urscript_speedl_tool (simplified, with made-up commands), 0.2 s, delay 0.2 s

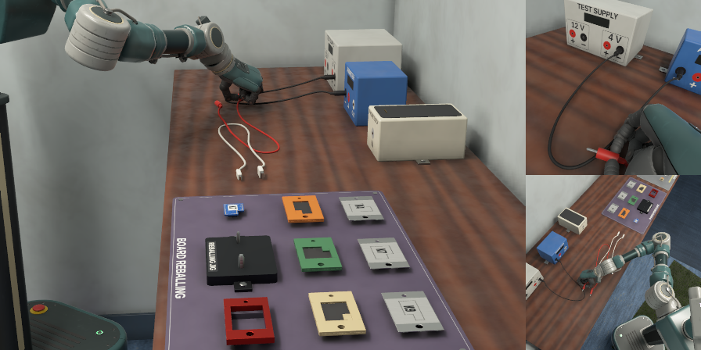R -52 524 1870, -11 89 43, 97 1 23, 1, tips 18 35 106, 19 57 108, 7 44 67, -10 40 59, -21 40 53. Base. Camera 536, 0 35 94, 100 0 0

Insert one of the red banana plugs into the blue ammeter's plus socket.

speedl(in_tool([-0.027, 0.061, -0.103, 0.20, -0.13, 1.09]), a=5)
rq_move(255)
set_thumb([0.000, 0.000, 0.000])
set_index([0.000, 0.000, 0.000])
set_middle([0.000, 0.000, 0.007])
set_ring([-0.005, 0.008, 0.003])
set_little([-0.001, -0.001, 0.007])
set_base([0.000, 0.000, 0.00])
